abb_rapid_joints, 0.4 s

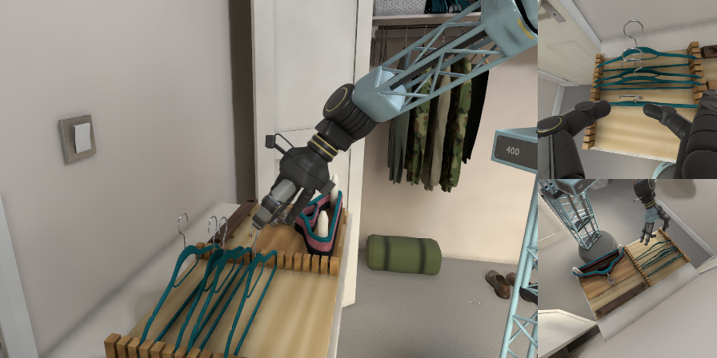R joints -49 66 -68 120 123 46 32, 784 -45 227, 62 -9 -78, -46 -84 -27, 50, tips 0 -38 162, 30 121 160, 0 35 164, -30 125 157. Torso joints 635. Base. Camera 948 653 541, -23 -93 -30, -97 25 -1
MoveAbsJ [-48.9,65.7,-68.3,120.3,123.3,45.6,31.8], vmax, fine, tool0;
g_MoveTo 50.3;
Set_thumb [0.0,-38.2,161.7];
Set_index [30.3,121.2,160.2];
Set_middle [0.0,35.4,164.0];
Set_ring [-30.3,125.1,156.5];
Set_torso [635.1];
Set_base [0.0,0.0,0.0];

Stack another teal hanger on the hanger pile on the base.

MoveAbsJ [-46.9,68.5,-67.0,118.1,125.5,46.2,31.5], vmax, fine, tool0;
g_MoveTo 40.8;
Set_thumb [0.0,-31.8,157.9];
Set_index [30.3,125.1,157.2];
Set_middle [0.0,31.0,160.3];
Set_ring [-30.3,124.6,157.2];
